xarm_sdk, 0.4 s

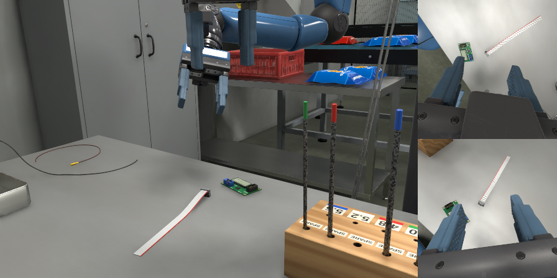R 539 -222 155, 56 53 -64, 79 -56 23, 62. L 612 -87 245, 0 0 -100, 90 -43 0, 62. Camera 978 297 287, -63 -72 -29, -74 67 -4
right.set_servo_cartesian([539.4, -222.3, 154.9, 159.8, -47.3, 69.8])
right.set_gripper_position(561)
left.set_servo_cartesian([612.4, -87.4, 244.7, -180.0, -0.2, 64.7])
left.set_gripper_position(561)

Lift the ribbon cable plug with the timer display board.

right.set_servo_cartesian([557.5, -187.6, 144.2, 175.0, -55.6, 34.3])
left.set_servo_cartesian([607.7, -115.0, 236.3, -180.3, 0.0, 77.0])
